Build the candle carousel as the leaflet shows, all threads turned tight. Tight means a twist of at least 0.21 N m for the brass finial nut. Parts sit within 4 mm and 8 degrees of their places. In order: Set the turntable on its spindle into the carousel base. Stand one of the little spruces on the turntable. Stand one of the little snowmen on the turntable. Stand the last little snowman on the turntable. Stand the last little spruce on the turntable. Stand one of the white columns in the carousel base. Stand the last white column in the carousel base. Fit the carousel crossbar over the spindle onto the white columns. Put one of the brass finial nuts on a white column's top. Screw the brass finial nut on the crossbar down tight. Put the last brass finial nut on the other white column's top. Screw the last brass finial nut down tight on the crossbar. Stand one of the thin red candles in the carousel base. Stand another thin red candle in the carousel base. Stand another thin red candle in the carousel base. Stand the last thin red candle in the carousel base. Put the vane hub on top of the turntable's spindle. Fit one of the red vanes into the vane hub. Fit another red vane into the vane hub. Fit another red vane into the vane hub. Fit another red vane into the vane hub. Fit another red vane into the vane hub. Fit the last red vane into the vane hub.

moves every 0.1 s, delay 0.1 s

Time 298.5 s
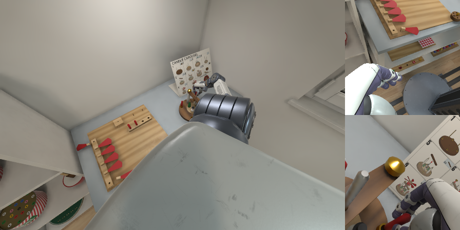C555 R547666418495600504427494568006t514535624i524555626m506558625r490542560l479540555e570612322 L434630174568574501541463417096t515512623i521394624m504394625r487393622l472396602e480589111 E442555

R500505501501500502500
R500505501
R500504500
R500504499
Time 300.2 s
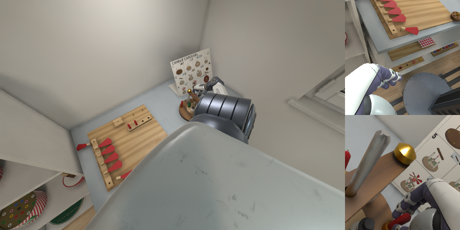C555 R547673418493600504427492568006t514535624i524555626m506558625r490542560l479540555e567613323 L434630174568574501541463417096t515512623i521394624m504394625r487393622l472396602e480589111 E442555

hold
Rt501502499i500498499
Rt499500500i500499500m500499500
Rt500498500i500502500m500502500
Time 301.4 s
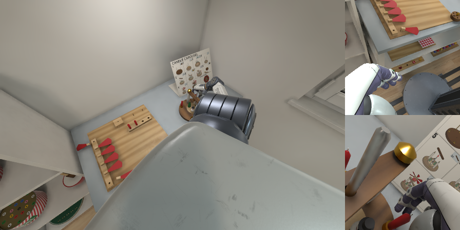C555 R547673418493600504427492568026t515526624i524568626m506568625r490541564l478540558e567613323 L434630174568574501541463417096t515512623i521394624m504394625r487393622l472396602e480589111 E442555

R500483500l500500501
R500471500t500499500i500501500r500499501
R499462499r500499501
R496453497501500499500l501499501
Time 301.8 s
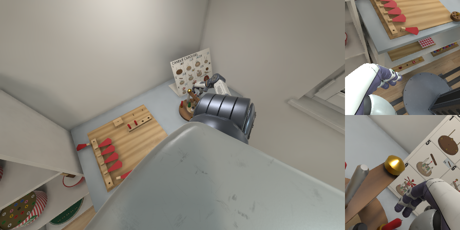C555 R547665418493600504427492568027t515526624i524568626m506568625r490541565l478540559e569612322 L434630174568574501541463417096t515512623i521394624m504394625r487393622l472396602e480589111 E442555

R491444495
R480441489501499498500e512494494
R466447482501499497500
R453461476502499497500
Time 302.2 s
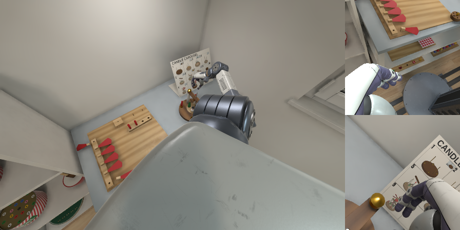C555 R541642415495600506426493567028t515525624i524569626m506568625r490540566l479539560e575609320 L434630174568574501541463417096t515512623i521394624m504394625r487393622l472396602e480589111 E442555

R444477471502499497500
R440492468502499497500
R437503467502499497500
R437510467502498496500
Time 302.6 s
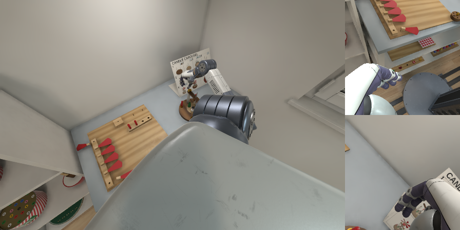C555 R518634403500600509425494566028t515525624i524569626m506568625r490540566l479539560e575611316 L434630174568574501541463417096t515512623i521394624m504394625r487393622l472396602e480589111 E442555

R439515468502498496500
R440518469503498496500
R440520469503499497500e471519497
R440521468503499497500e466521497
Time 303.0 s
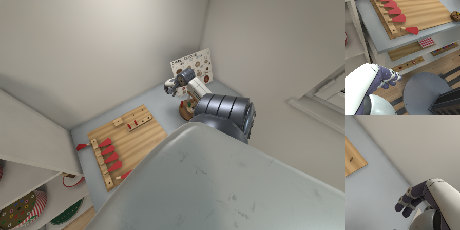C555 R490642388507599513424496564028t515525624i524569626m506568625r490540566l479539560e565618315 L434630174568574501541463417096t515512623i521394624m504394625r487393622l472396602e480589111 E442555

R440523468502499497500e462521496
R441523469503498496500
R441523469503498496500
R441523468502499497500
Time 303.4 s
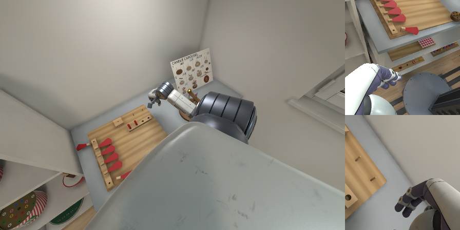C555 R469650377511598517422498563028t515525624i524569626m506568625r490540566l479539560e553625314 L434630174568574501541463417096t515512623i521394624m504394625r487393622l472396602e480589111 E442555

R441521468502499498500
R442518469502499498500
R445515470502499498500
R454510476
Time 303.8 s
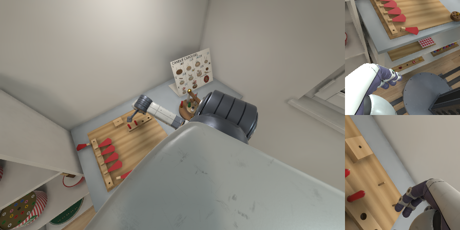C555 R442659363515597520421499562028t515525624i524569626m506568625r490540566l479539560e529632309 L434630174568574501541463417096t515512623i521394624m504394625r487393622l472396602e480589111 E442555

R466505482501500499500
R480502489
R491501495
hold
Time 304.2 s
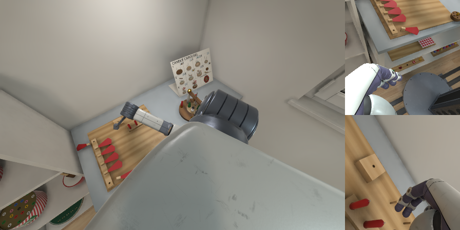C555 R432660357516596521422500562028t515525624i524569626m506568625r490540566l479539560e520632307 L434630174568574501541463417096t515512623i521394624m504394625r487393622l472396602e480589111 E442555

hold
hold
R501512500
R502524500499499500500
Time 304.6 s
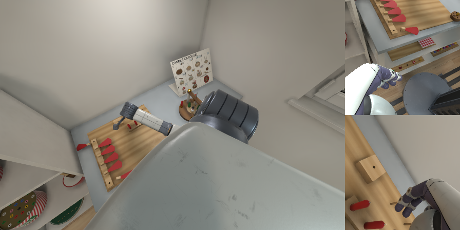C555 R432660357516596521421499562028t515525624i524569626m506568625r490540566l479539560e520632306 L434630174568574501541463417096t515512623i521394624m504394625r487393622l472396602e480589111 E442555

R502532499
R501531500
R500528499
R500520500
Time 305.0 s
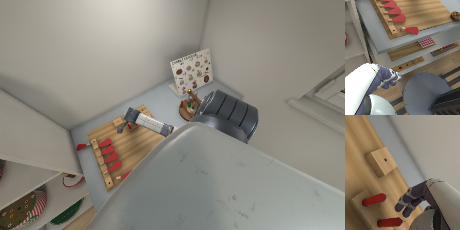C555 R433673357516597520421500561028t515525624i524569626m506568625r490540566l479539560e522633305 L434630174568574501541463417096t515512623i521394624m504394625r487393622l472396602e480589111 E442555

R500511500
hold
hold
Rt500505500i500493500m500495500
hold
